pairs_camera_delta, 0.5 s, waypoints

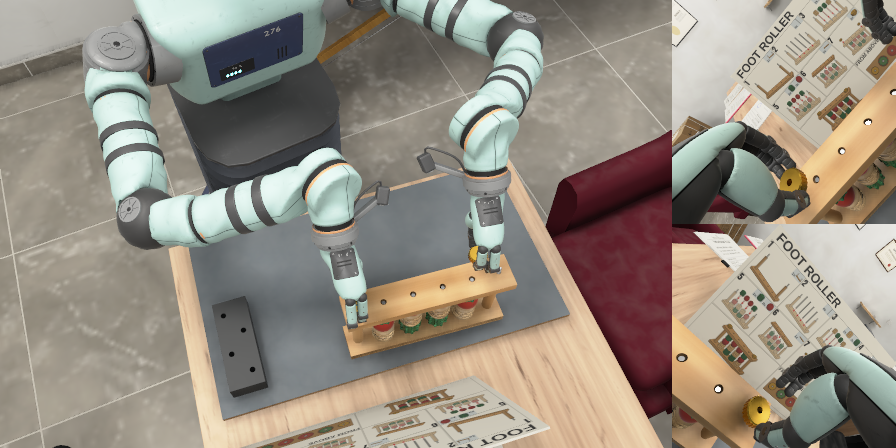R 26 115 955, 4 51 86, 18 84 -51, 40, tips 12 13 105, 18 65 105, 3 66 106. L 212 45 969, 5 50 86, -19 -84 50, 22, tips 13 -21 104, 18 -55 105, 4 -56 106. Camera 1077, -5 -50 -86

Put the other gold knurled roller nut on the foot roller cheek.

R: position x=+6 y=-6 z=+4 rotation rx=-0.1 ry=-0.4 rz=-0.6 thumb thumb_x=+0 thumb_y=+0 thumb_z=+0 index index_x=+0 index_y=-1 index_z=+0 middle middle_x=+0 middle_y=+0 middle_z=+0 | L: position x=+40 y=+1 z=-6 rotation rx=+0.3 ry=+3.5 rz=+5.8 grip=-15 thumb thumb_x=+1 thumb_y=-11 thumb_z=-2 index index_x=+0 index_y=+5 index_z=-1 middle middle_x=+0 middle_y=+3 middle_z=-1
